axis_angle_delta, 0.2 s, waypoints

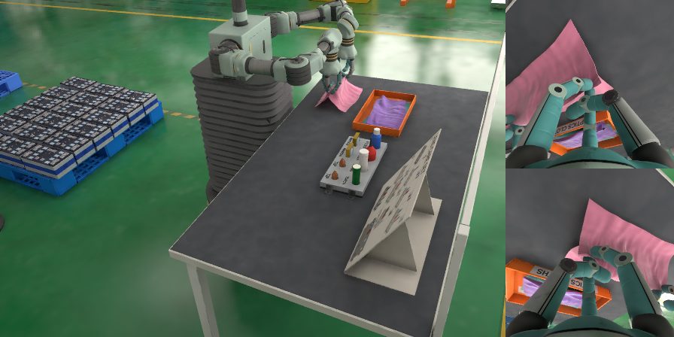R 438 24 80, 0 0 -100, 3 100 0, 11, tips 0 23 114, 9 5 147, -7 2 146. L 446 218 78, 0 0 -100, 2 100 0, 12, tips 0 -25 107, 6 -1 144, -10 -5 148. Base. Camera 1060 -1712 990, -43 69 -58, 88 47 -9

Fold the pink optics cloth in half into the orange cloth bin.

right position: 0.2 0.0 2.0; rotation: 0.15 -0.14 -0.98 1.8; gripper: 0.8; thumb: 0.0 0.0 -0.2; index: -0.3 -0.1 -0.2; middle: 0.2 0.2 -0.1
left position: 0.1 0.0 2.0; rotation: -0.16 0.28 -0.95 1.1; gripper: 0.0; thumb: 0.0 0.0 0.0; index: -0.1 -0.2 0.0; middle: 0.4 0.2 -0.2
base: 0.0 0.0 0.0
